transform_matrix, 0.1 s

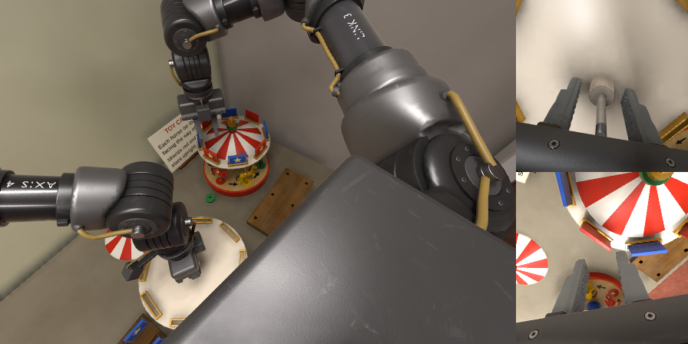R 551 -299 302, 0 0 -100, -48 -88 0, 32. L 323 -53 202, 0 0 -100, 93 -36 0, 47. Base. Camera 103 -53 763, 43 -43 -80, -71 -71 0
right matrix: 0.877 -0.480 -0.002 0.551 -0.480 -0.877 0.002 -0.299 -0.003 -0.001 -1.000 0.302; gripper: 0.032
left matrix: 0.355 0.935 -0.003 0.323 0.935 -0.355 0.001 -0.053 0.000 -0.003 -1.000 0.202; gripper: 0.047
base: 0.000 0.000 0.000

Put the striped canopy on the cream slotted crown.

right matrix: 0.877 -0.480 -0.002 0.551 -0.480 -0.877 0.002 -0.299 -0.002 -0.001 -1.000 0.302
left matrix: 0.339 0.941 -0.003 0.338 0.941 -0.339 -0.012 -0.032 -0.012 0.001 -1.000 0.228
